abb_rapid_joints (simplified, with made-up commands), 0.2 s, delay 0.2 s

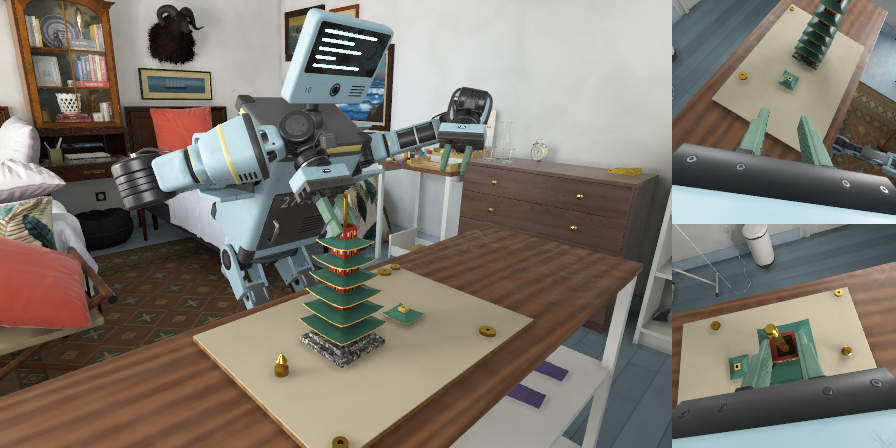R joints 124 58 -73 117 -115 84 56, 578 -277 250, 67 0 -74, 2 -100 1, 29. L joints 144 49 -91 103 -60 62 -15, 532 122 314, 23 -63 -74, -94 -35 0, 37. Torso joints 362. Base. Camera 1113 -774 477, -72 64 -29, 66 75 2
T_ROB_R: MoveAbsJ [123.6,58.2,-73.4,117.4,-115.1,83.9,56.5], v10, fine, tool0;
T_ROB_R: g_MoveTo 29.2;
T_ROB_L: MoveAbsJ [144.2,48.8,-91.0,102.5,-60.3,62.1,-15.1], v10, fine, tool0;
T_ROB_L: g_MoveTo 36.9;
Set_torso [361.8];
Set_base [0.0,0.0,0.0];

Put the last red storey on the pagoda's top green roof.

T_ROB_R: g_MoveTo 40.2;
